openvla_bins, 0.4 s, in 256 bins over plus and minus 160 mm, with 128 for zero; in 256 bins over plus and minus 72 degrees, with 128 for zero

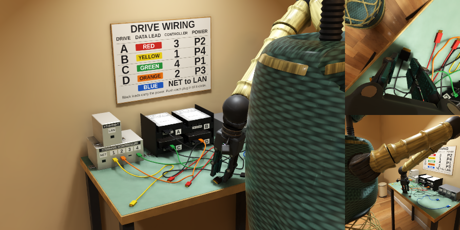R 162 185 1348, -14 88 46, -81 -37 46, 32. Base. Camera 619, -3 -95 -30

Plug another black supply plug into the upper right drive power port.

129 131 129 128 128 128 74 128 128 128
